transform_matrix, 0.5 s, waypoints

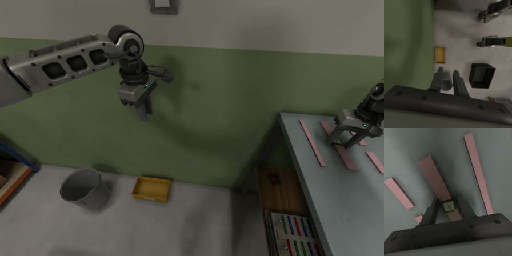R 454 -530 870, -1 0 -100, 37 93 0, 46. L 500 130 977, 1 -1 -100, -95 32 -1, 24. Base. Camera 120 -2 1310, 69 -2 -72, -3 -100 0
right matrix: -0.931 0.365 -0.005 0.454 0.365 0.931 -0.003 -0.530 0.004 -0.005 -1.000 0.870; gripper: 0.046
left matrix: -0.324 -0.946 0.008 0.500 -0.946 0.324 -0.008 0.130 0.005 -0.010 -1.000 0.977; gripper: 0.024
base: 0.000 0.000 0.000

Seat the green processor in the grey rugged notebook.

right matrix: -0.926 0.378 0.004 0.454 0.378 0.926 -0.004 -0.531 -0.005 -0.003 -1.000 0.869
left matrix: -0.324 -0.946 0.007 0.500 -0.946 0.324 -0.005 0.130 0.003 -0.008 -1.000 0.977
